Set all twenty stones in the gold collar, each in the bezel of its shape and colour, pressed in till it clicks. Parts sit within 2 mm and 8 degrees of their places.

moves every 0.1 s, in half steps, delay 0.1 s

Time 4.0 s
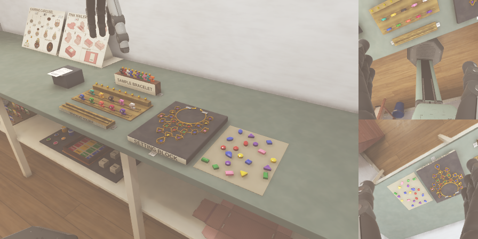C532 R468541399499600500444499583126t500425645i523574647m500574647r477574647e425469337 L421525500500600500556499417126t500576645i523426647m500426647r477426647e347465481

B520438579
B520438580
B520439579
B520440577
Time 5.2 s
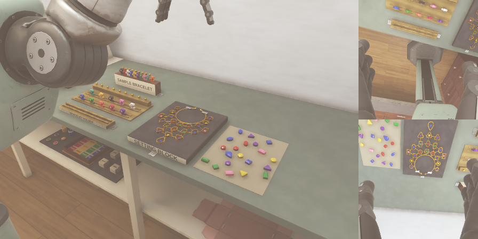C532 R506542448499600499407499537126t500425645i523574647m500574647r477574647e505469373 L410525505500600500593500463126t500576645i523426647m500426647r477426647e359464447

B504486517
B501495507
hold
hold
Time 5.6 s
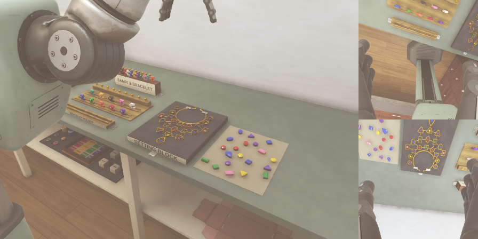C532 R507542451499600499406499534126t500425645i523574647m500574647r477574647e509469376 L409525505500600500594500466126t500576645i523426647m500426647r477426647e360464446

hold
hold
hold
Ri500502499r500502499
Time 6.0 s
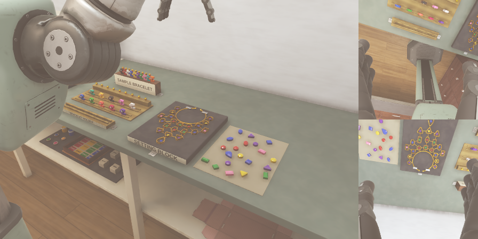C532 R506542451499600499406499534126t500425645i523574647m500574647r477574647e508469376 L408525505500600500594499466126t500576645i523426647m500426647r477426647e360464446

Ri500509496r500509496
R494496496i500514493r500514493 L494498496
Ri500522487r500522487
Ri500516490r500516490
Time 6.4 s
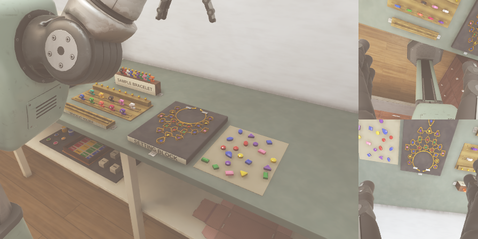C532 R506541451499600499406499534126t500425645i523586641m500574647r477586641e509469376 L408525505500600500594499466126t500576645i523426647m500426647r477426647e360464445

Ri500513491r500513491
Ri500508494r500508494
Ri500506495r500506495
Ri500504496r500504496
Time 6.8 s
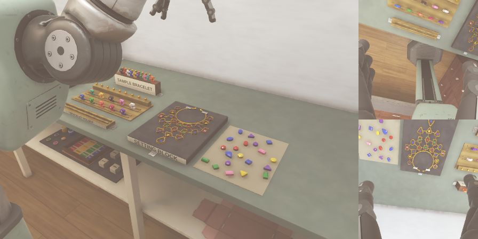C532 R506541451499600499406499534126t500424645i523600631m500574647r477600631e509469376 L408525505500600500594500466126t500576645i523426647m500426647r477426647e360464445

R498498498
R502496498i500502499r500502499
R512494495504502500500i500501500r500501500
R526492492506504500500
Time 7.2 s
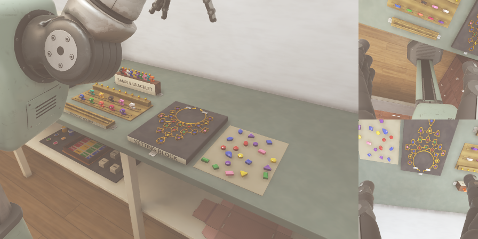C532 R508541451499600500406499534126t500424645i523604628m500574647r477604628e509470375 L408525505501600500594499466126t500576645i523426647m500426647r477426647e360464445

R537490490506504500500i500499501r500499501
R549488485508504498500
R559486482512506497500e510504465
R569486476512508499500e511506459
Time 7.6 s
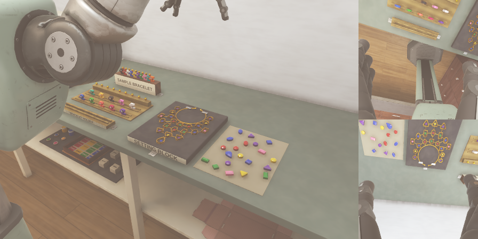C532 R517539449500600506407498537126t500424645i523603629m500574647r477603629e511471371 L408525505501600500594499466126t500576645i523426647m500426647r477426647e360464445

R578488469512510499500e517512457
R586492465514510497500e523518450
R592496458516510497500e523522446
R599502450516510499500e524528442
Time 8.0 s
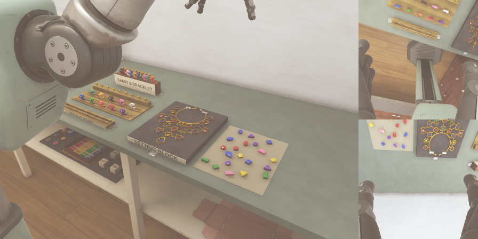C532 R538538441501598517410493544126t500424645i523603629m500574647r477603629e516475356 L408525505500600500594499466126t500576645i523426647m500426647r477426647e360464446

R601510442514510499500e526536442
R600522436514510499500e528542442
R600536432514510499500e528550442
R596550432512510499500e529556446
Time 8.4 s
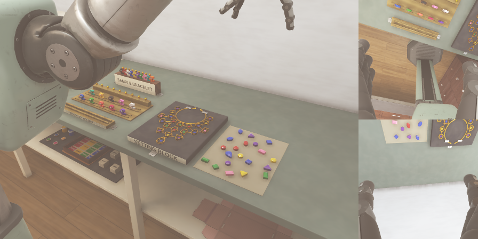C532 R560543428502596528414487549126t500424645i523603629m500574647r477603629e522484342 L408525505501600500594499466126t500576645i523426647m500426647r477426647e360464446

R588564434510508499500e531562452
R580578437510504499500e531570456
R570592441508502501500e530576462
R553600447504498502500e528576472
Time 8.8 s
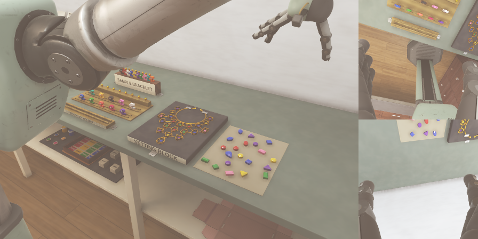C532 R579560415502593536416482551126t500424645i523603629m500574647r477603629e529500331 L408525505500600500594499466126t500576645i523426647m500426647r477426647e360465446

R531598452500492500500e523570477
R512592461498486500500e519564483
R500590470496482500500e517562491
R491590479496478500500e518564499
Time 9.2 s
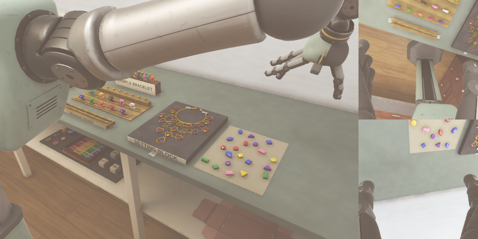C532 R583579407498593536412481544126t500424645i523603629m500574647r477603629e532512327 L408525505500600500594499466126t500576645i523426647m500426647r477426647e360464446

R483592489494474500500e518564505
R480586499494472498500e519560513
R475584510494470498500e519558521
R471574516496468498500e518552527
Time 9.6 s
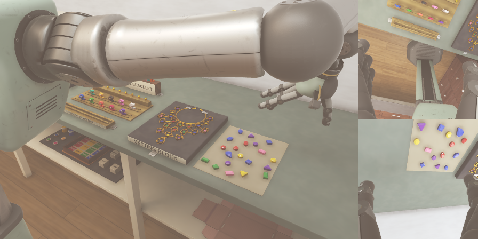C532 R580599406491594532405483525126t500424645i523603629m500574647r477603629e536525327 L408525505500600500594500466126t500576645i523426647m500426647r477426647e360464446

R467566522496466498500e518548533
R468558526494464496500e518540539
R470552528494462494500e515532545
R472546530494462492500e515528545
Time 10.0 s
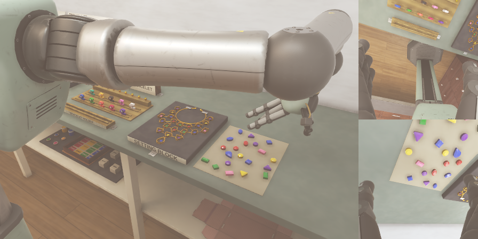C532 R573616412485596524401486495126t500424645i523603629m500574647r477603629e540536336 L408525505500600500594499466126t500576645i523426647m500426647r477426647e360465446

R474536530494462492500e513526543
R478526529496464492500e511520543
R482520527493466490500e511516541
R486516525493466488500e509504546 Le506504504
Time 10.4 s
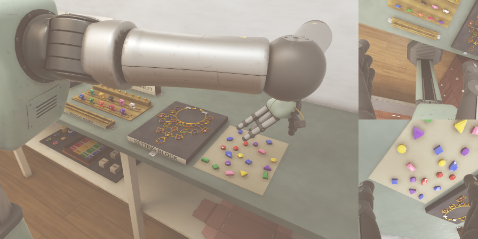C532 R568623418485598515406491469126t500424645i523603629m500574647r477603629e543540345 L408525505500600500594500466126t500576645i523426647m500426647r477426647e359464446

R490508525493466488500e507498542
R493502522493466488500e509492542
R497500518493470490500e506492538
R499498512493474490500e504492532
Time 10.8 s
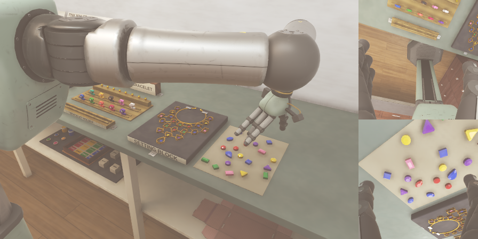C532 R568624423491599507416496447126t500424645i523603629m500574647r477603629e544539353 L408525505500600500594500466126t500576645i523426647m500426647r477426647e360464446

R501494512493478490500e502492532
R503492510495480490500e502492526
R502492508496484492500e499490522
R500492506496486494500e499488522
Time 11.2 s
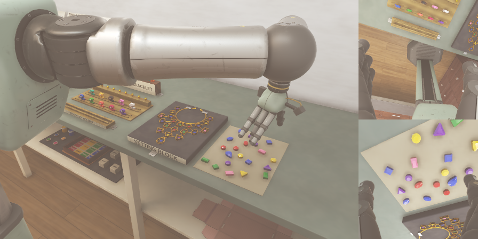C532 R569623426497600502425499434126t500424645i523603629m500574647r477603629e544537357 L408525505500600500594500466126t500576645i523426647m500426647r477426647e359464446

R500492506498490494500
R502494502498492496500
R500496500
R498496500500498498500
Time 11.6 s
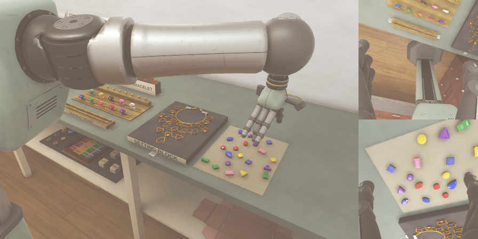C532 R570622426499600500429500430126t500424645i523603629m500574647r477603629e544536359 L408525505500600500594499466126t500576645i523426647m500426647r477426647e360465446

hold
hold
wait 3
R494496496
hold
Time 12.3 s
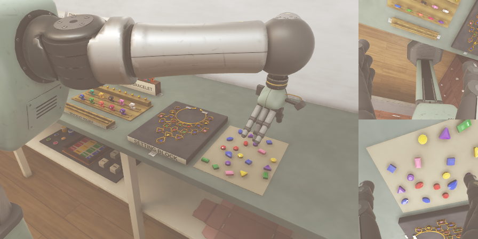C532 R570622427500600500429500429126t500424645i523603629m500574647r477603629e544536359 L408525505500600500594500466126t500576645i523426647m500426647r477426647e360465446

hold
hold
R498500500t500503500m500497500
R496502500t500507500m500493500
R496504500498500500500t500510500m500490500
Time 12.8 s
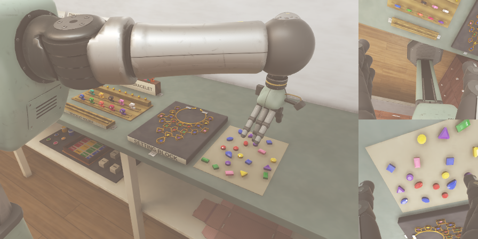C532 R569622426500600500429500429126t500425645i523603629m500573647r477603629e544536359 L408525505500600500594500466126t500576645i523426647m500426647r477426647e360465446

R498506500t500511500m500490500e499492514
R498510500t500510500m500490500
R496510500t500508500m500489500
R496512498t500506499m500489499
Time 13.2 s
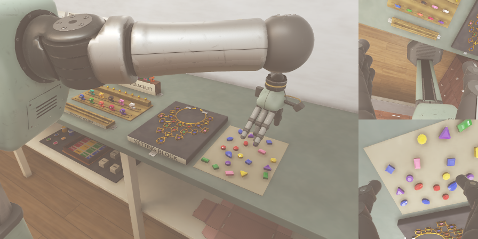C532 R569624427500600499429499429107t500437646i523603629m500561647r477603629e544535360 L408525505500600500594500466126t500576645i523426647m500426647r477426647e360465446

R498512500500500502500t500506499m500489499
R498512502t500506499m500489499
R498512500498500500500t500507500m500489495
R496510500t500508500m500489491
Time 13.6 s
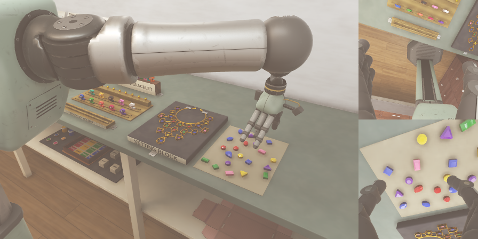C532 R569628427499600499429498429084t500445645i523603629m500546646r477603629e544536362 L408525505500600500594500466126t500576645i523426647m500426647r477426647e360465446

R496510500t500509500m500489487
R496512500500498500500t500509497m500490488
R498512500t500509494m500490493
R498512500t500509491m500490497
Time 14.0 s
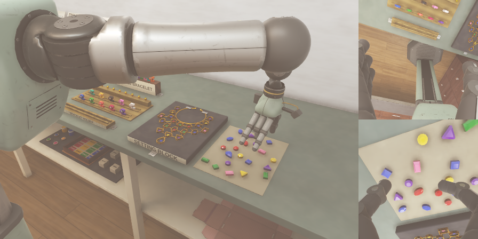C532 R569631428499600498430498429060t500454644i523603629m500532632r477603629e544537363 L408525505500600500594500466126t500576645i523426647m500426647r477426647e360465446

R498512500498500502500t500509488m500490499
R498510500t500510488m500489499
R496510500t500510492m500495500
R496512500t500508496m500495500
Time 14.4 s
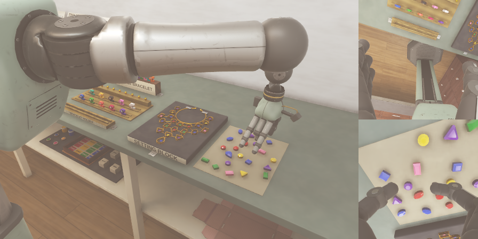C532 R569634428497600497430496429037t500466631i523603629m500520631r477603629e544538365 L408525505500600500594500466126t500576645i523426647m500426647r477426647e360465446

R498510500t500507499m500496500
R498510500500500500500t500506501
R498512500t500507501m500498500
R498512500498500500500
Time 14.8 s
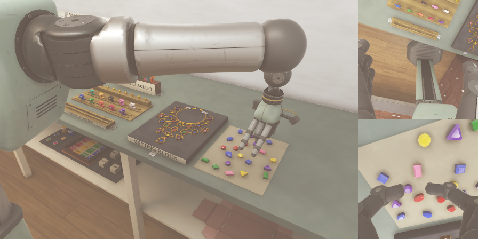C532 R569637428497600497430496429025t500474629i523603629m500516631r477603629e544539367 L408525505500600500594500466126t500576645i523426647m500426647r477426647e360465446

R496510500t500505500
R496510500t500504500
R498512498t500504499
R498512500500498502500t500501499m500498499
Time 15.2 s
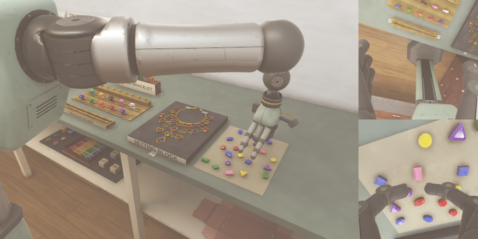C532 R569640428497600496430495429019t500479630i523603629m500516631r477603629e544540368 L408525505500600500594500466126t500576645i523426647m500426647r477426647e360465446

R498510500t500504497i500498502m500493496r500498502
R496510500498500500500t500502500i500500499m500501500r500500499
R496508498t500503499i500499500m500497499r500499500
R498504498t500501501i500501499m500504502r500501499
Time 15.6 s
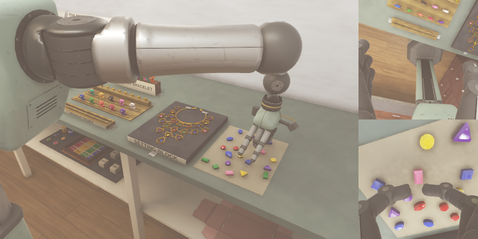C532 R569643429496600495431494428013t500482628i523601630m500512629r477601630e544540370 L408525505500600500594500466126t500576645i523426647m500426647r477426647e360464446

R498502498i500504496r500504496
Ri500504496r500504496
Ri500504496r500504496
Ri500503498r500503498
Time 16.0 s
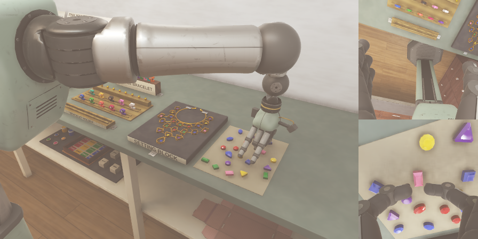C532 R569644428496600495431494428016t500483629i523599632m500516630r477599632e544541370 L408525505500600500594500466126t500576645i523426647m500426647r477426647e360464446

Ri500502498r500502498
Rt500498500i500504497m500502500r500504497
R498502496t500497500i500502498r500502498
R500506494m500502500
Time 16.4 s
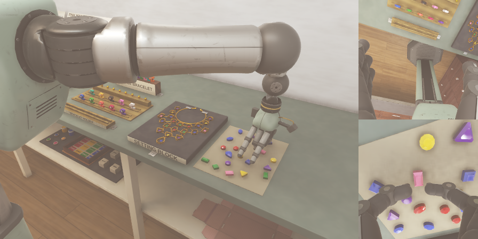C532 R568645428496600495431494428018t500482629i523603629m500517630r477603629e544541370 L408525505500600500594499466126t500576645i523426647m500426647r477426647e360464446

R500506494
R498506496i500502498r500502498
R496508498
R498508498
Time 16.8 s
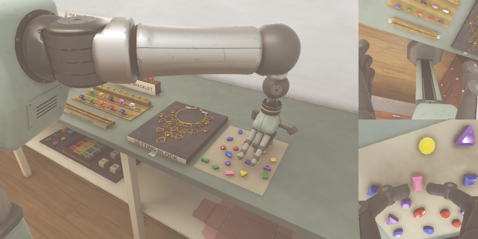C532 R569647428496600495430494428021t500480629i523601631m500518631r477601631e544542370 L408525505500600500594500466126t500576645i523426647m500426647r477426647e360464446

R498508498
R498510498
R498508498
R498508498
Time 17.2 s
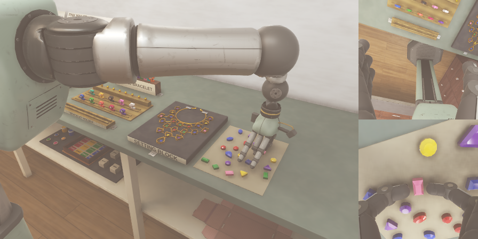C532 R569649428496600495431494428021t500480629i523601631m500518631r477601631e544543371 L408525505500600500594500466126t500576645i523426647m500426647r477426647e360465446

R498508498
R496496498
Rt500499502
hold
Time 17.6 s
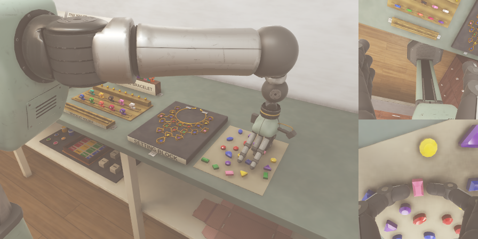C532 R569649428496600495430494428020t500480628i523601631m500518630r477601631e544543371 L408525505501600500594499466126t500576645i523426647m500426647r477426647e360464446

hold
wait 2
R498494496
R498490494
hold
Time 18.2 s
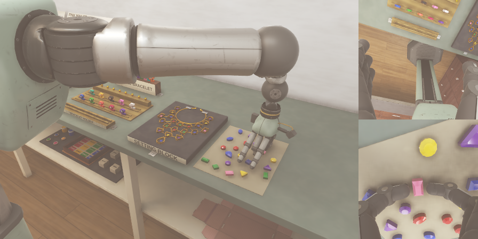C532 R569649428496600495431494428021t500480629i523601631m500518630r477601631e544543371 L408525505500600500594500466126t500576645i523426647m500426647r477426647e360465446

hold
hold
R496494500
R494494502
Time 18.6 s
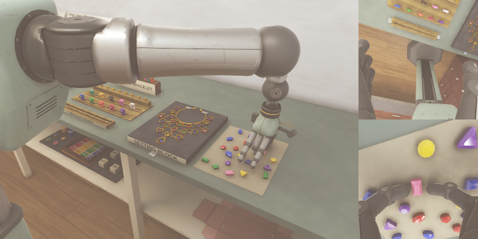C532 R568648427496600495431494428021t500480629i523601631m500518630r477601631e544542370 L408525505500600500594500466126t500576645i523426647m500426647r477426647e360464446

R496496500502500500500
hold
hold
hold
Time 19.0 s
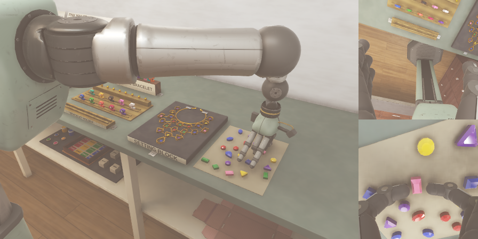C532 R568648427496600496431494428021t500480629i523601631m500518630r477601631e544542370 L408525505500600500594500466126t500576645i523426647m500426647r477426647e360464446

Rt500502500i500502498m500498500r500502498
Rt500506500m500495500
hold
Rm500495500
Rt500504500m500495500
Rm500495500
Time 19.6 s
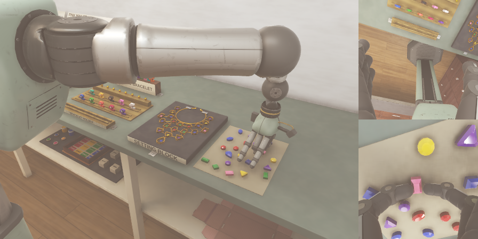C532 R568648427496600496431494428011t500485629i523600631m500513631r477600631e544542370 L408525505500600500594500466126t500576645i523426647m500426647r477426647e360465446

Rt500504499m500495500
Rt500500499i500502498m500498499r500502498
Rt500501498i500499500m500496497r500499500
Ri500498502r500498502
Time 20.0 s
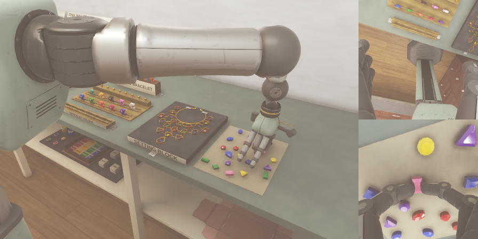C532 R568648428496600496431494428008t500486629i523599632m500511631r477599632e544542370 L408525505500600500594499466126t500576645i523426647m500426647r477426647e360465446

Rt500503498i500497502m500495497r500497502
Ri500499501m500496498r500499501
R496496500
R496488500t500503499i500501500r500500499
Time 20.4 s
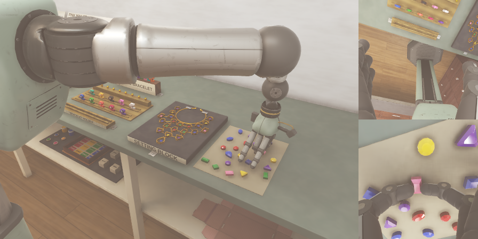C532 R568648428496600496431494428008t500485629i523595636m500510631r477595636e544542370 L408525505500600500594500466126t500576645i523426647m500426647r477426647e360465446

R494480502
R481472509500508500500
R461464520500518500500i500498502r500495503
R440466534500526500500i500496503r500496503
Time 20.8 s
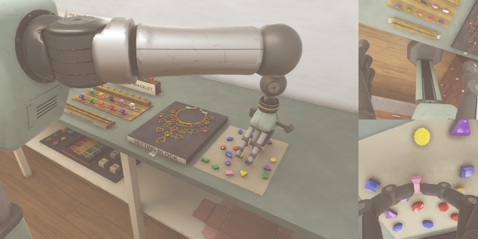C532 R564642430496600496426494433008t500485629i523595636m500510631r477594636e544541369 L408525505500600500594500466126t500576645i523426647m500426647r477426647e360464446

R423472545500532500500
R413478552500536502500i500499500r500497502
R411482552500538502500
R413484552500536500500i500499500e495492544
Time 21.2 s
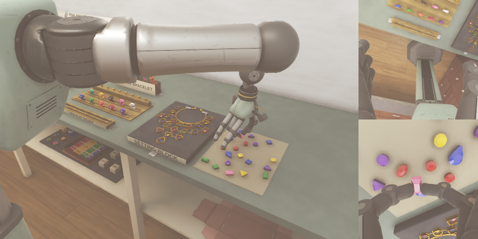C532 R549638440495600497413494451008t500485629i523591638m500510631r477590639e544540372 L408525505500600500594499466126t500576645i523426647m500426647r477426647e360465446

R413488552500536500500i500497502e491484551
R413488552500538500500e489488555
R411490550500538500500e485498555
R411490552500536502500e482490561
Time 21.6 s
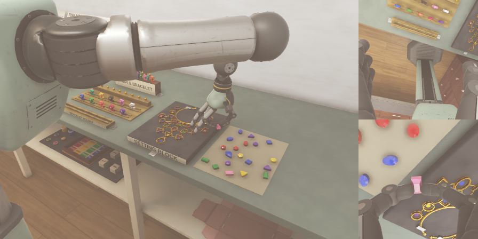C532 R527635453495600499402495481008t500485629i523589639m500510631r477589639e541538385 L408525505500600500594499466126t500576645i523426647m500426647r477426647e360465446

R413492550500536502500e478492564
R413492552500536500500e478498566
R411494552500536500500e472504568
R411494552500536500500e468496570
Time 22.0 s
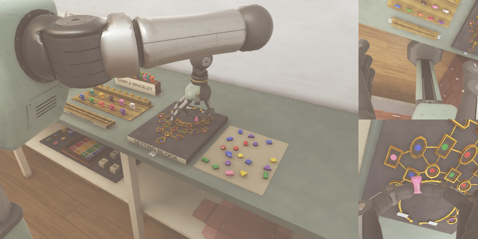C532 R511634463494600500400494505008t500485629i523589640m500510631r477589639e538537395 L408525505500600500594500466126t500576645i523426647m500426647r477426647e360464446

R411496552500538500500e462490573
R413498552502538500500e460494569
R415500549502536500500
R423504543500536502500
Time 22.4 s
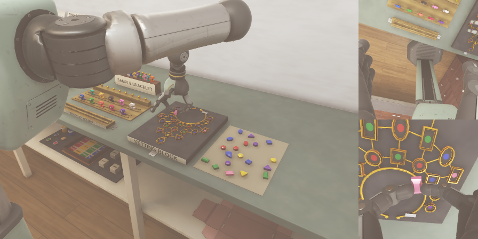C532 R490634476495600502407494536008t500485629i523589640m500510631r477589639e528536414 L408525505500600500594500466126t500576645i523426647m500426647r477426647e360464446

R436508536500532502500
R457512525502524500500
R475514512502516500500
R488508503500508500500
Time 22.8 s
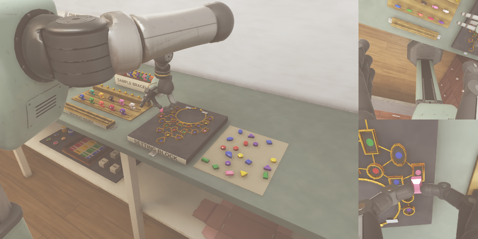C532 R479637482494600503415494553008t500485629i523589640m500510631r477589639e522540421 L408525505500600500594499466126t500576645i523426647m500426647r477426647e360464446

R498502498500502500500
hold
R500498498
hold
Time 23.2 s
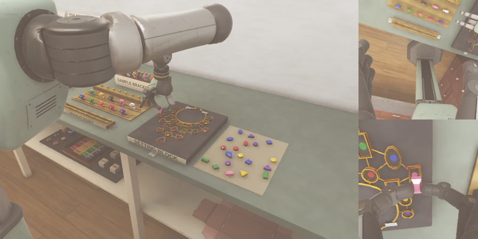C532 R479638482494600503416494554008t500485629i523589640m500510631r477589639e521540421 L408525505501600500594499466126t500576645i523426647m500426647r477426647e360464446

hold
R500498500
R502498500
hold
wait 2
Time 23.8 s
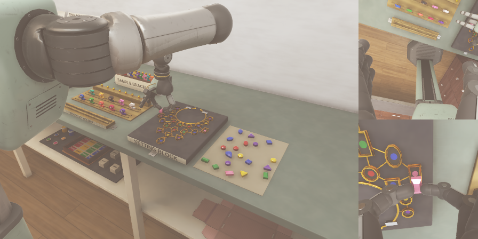C532 R480638482494600503416494554008t500485629i523589640m500510631r477589639e522540421 L408525505500600500594499466126t500576645i523426647m500426647r477426647e360464446

R495504490
R493510484
R495508488
R498502496
hold
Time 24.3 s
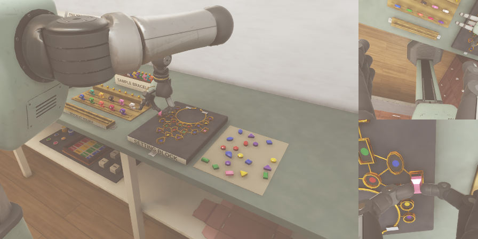C532 R479639480494600503416494554008t500485629i523589640m500510631r477589639e522541420 L408525505500600500594499466126t500576645i523426647m500426647r477426647e360464446

hold
R498500500
R498502500
R498502498
R498502498
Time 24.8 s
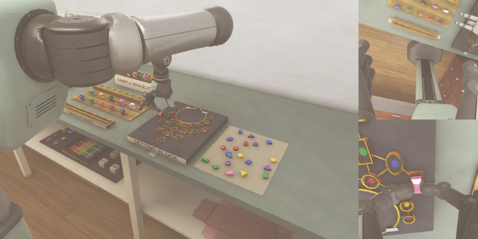C532 R479640480494600503416494554008t500485629i523589640m500510631r477589639e522542421 L408525505500600500594499466126t500576645i523426647m500426647r477426647e360464446

R498504498
R498504498
R498502498
hold
